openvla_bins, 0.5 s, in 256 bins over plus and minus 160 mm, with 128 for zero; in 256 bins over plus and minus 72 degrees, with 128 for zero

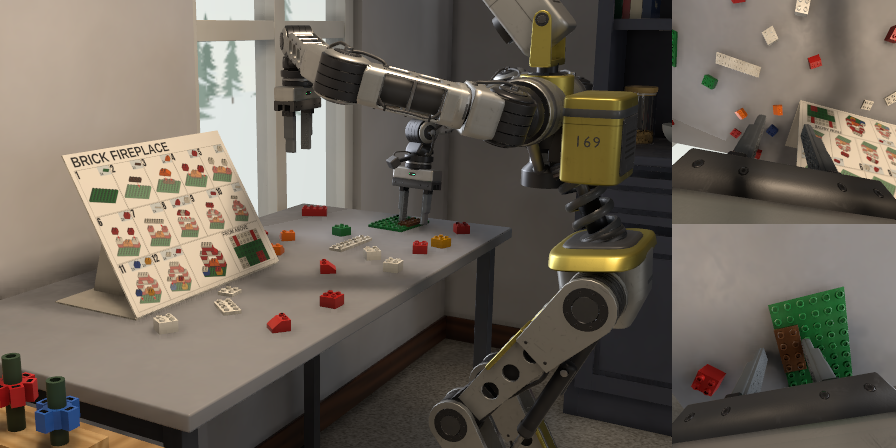R 187 -15 2134, -8 99 12, -79 -14 59, 50. L -77 -162 1806, 0 98 22, -48 19 -86, 50. Base. Camera 479, 0 -98 -22

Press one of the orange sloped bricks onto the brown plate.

162 82 148 133 100 119 115 120 156 178 126 81 109 116 128 128 128
